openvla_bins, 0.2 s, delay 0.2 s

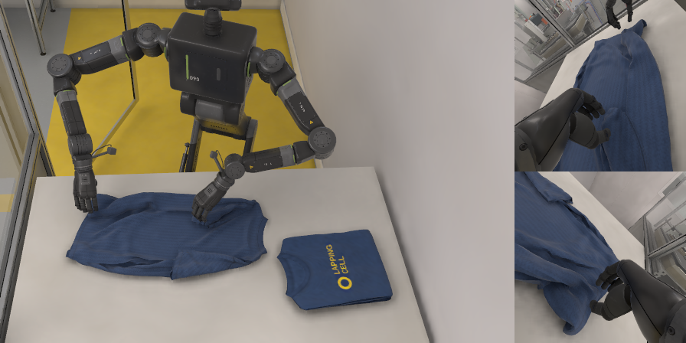R -578 113 1959, -7 66 75, 21 74 -64, 30, tips 15 24 124, 21 69 125, 4 70 125, -12 70 122, -28 72 109. L -188 141 1973, -9 66 75, 81 -38 44, 29, tips 15 -25 124, 21 -69 126, 4 -69 125, -12 -70 121, -27 -71 109. Base. Camera 2465, 8 -65 -76

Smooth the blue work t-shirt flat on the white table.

128 133 133 129 130 130 80 128 128 128 128 128 128 128 128 128 128 128 128 128 128 128 127 131 132 128 128 128 78 128 128 128 128 128 128 128 128 128 128 128 128 128 128 128 128 128 128
